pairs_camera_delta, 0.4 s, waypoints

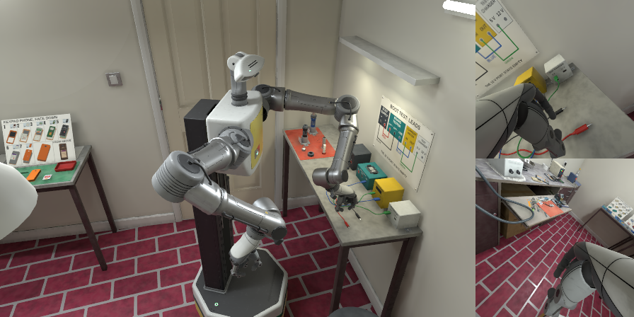R 37 380 1108, 21 80 56, -90 38 -21, 11, tips 17 31 122, 18 70 124, 7 47 80, -11 43 71. L 492 235 1508, 10 84 53, -97 21 -14, 10, tips 17 -32 122, 18 -69 124, 7 -47 80, -11 -43 71. Base. Camera 1894, -5 -84 -53

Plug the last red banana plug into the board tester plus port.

R: position x=-1 y=+0 z=+0 rotation rx=-0.1 ry=+0.0 rz=+0.0 grip=+1 thumb thumb_x=+0 thumb_y=+0 thumb_z=+0 index index_x=+0 index_y=+0 index_z=+0 middle middle_x=+0 middle_y=+0 middle_z=+0 ring ring_x=+0 ring_y=+0 ring_z=+0 | L: position x=+7 y=+68 z=+17 rotation rx=-0.3 ry=+1.1 rz=+0.6 grip=+1 thumb thumb_x=+0 thumb_y=+0 thumb_z=+0 index index_x=+0 index_y=+1 index_z=+0 middle middle_x=+0 middle_y=+0 middle_z=+0 ring ring_x=+0 ring_y=+0 ring_z=+0 | base forward=+0 left=+0 turn_left=+0.0
